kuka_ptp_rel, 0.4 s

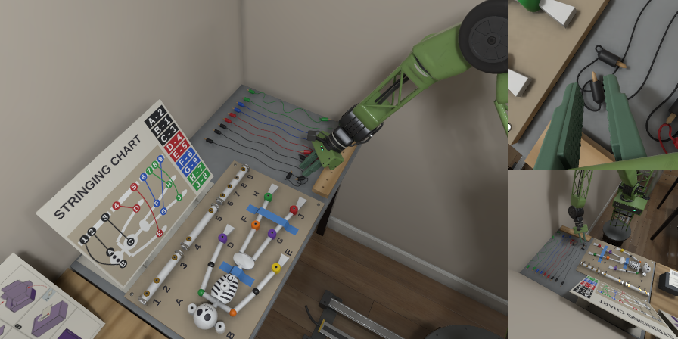R joints 19 43 114 83 35 -142, 854 -121 43, 42 46 -78, 74 -67 0, 21. Torso joints 548. Base. Camera 588 545 979, 34 -50 -80, -83 -56 0

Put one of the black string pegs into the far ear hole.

PTP_REL {A1 0.26, A2 0.96, A3 -0.29, A4 0.59, A5 1.55, A6 -2.00}
